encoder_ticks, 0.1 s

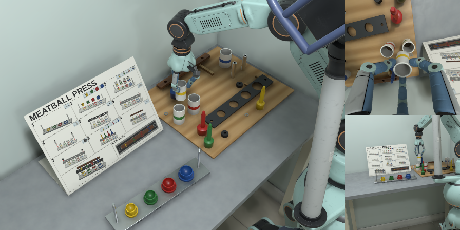R joints -27 30 80 -5 62 -31, 492 254 170, 0 0 -100, 50 87 0, 33, tips 0 -24 146, 21 13 146, -21 13 146. Torso joints 239. Base. Camera -393 835 1128, 59 -36 -73, -53 -85 0
1739,2387,2961,1991,2749,1695,33,0,-24,146,21,13,146,-21,13,146,239,0,0,2048

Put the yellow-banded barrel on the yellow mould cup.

1679,2376,2980,1987,2748,1751,18,0,-12,141,6,3,139,-8,5,140,239,0,0,2048
